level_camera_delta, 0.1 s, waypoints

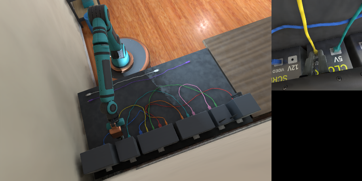R -209 1084 127, 24 65 -72, 95 0 32, 9. Camera 1133, -10 92 38, 99 11 0

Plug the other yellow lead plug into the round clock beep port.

R504498490499500500491
